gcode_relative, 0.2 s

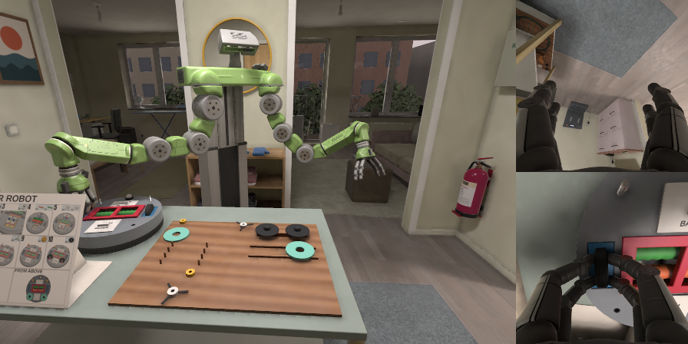R 35 -729 81, -1 1 -100, 57 82 1, 12, tips 19 -14 145, 18 13 146, -18 14 146, -18 -14 145. L 550 454 72, 41 -14 -90, 32 95 0, 126, tips 18 74 147, 18 -74 147, -18 -74 147, -18 74 147. Base. Camera 1104 -776 506, -72 62 -31, 65 76 -1

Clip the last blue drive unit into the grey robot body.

T1 G91 G1 X0.0 Y-0.8 Z8.8 A0.0 B0.0 C0.0 S0.3
T2 G91 G1 X0.0 Y-0.3 Z0.1
